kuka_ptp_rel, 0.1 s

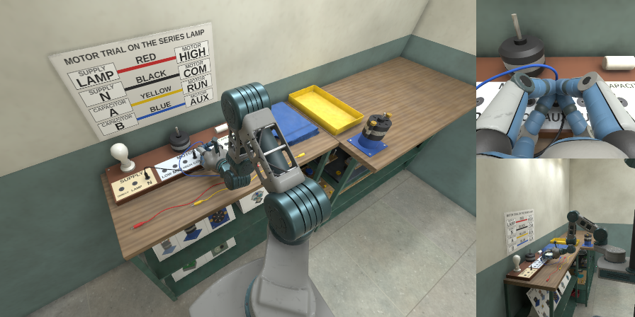R joints 39 -43 51 134 -14 -78 121, 673 -39 67, 95 12 -28, -12 -72 -69, 2, tips 0 -8 155, 8 0 155, 0 14 157, -13 0 157. Torso joints 579. Base. Camera 11 128 749, 60 -29 -74, -44 -90 0

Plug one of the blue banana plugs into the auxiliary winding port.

GRIP(0.0)
